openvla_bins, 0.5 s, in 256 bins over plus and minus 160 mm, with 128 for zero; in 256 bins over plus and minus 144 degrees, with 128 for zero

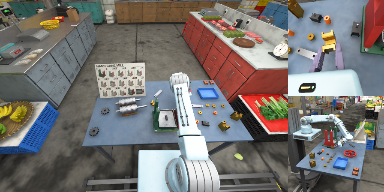R 334 67 885, 27 95 -16, -95 24 -21, 29. Base. Head 0 49. Camera 780, 0 -65 -76

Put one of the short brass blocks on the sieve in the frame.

120 109 58 128 131 131 65 128 128 128 128 128
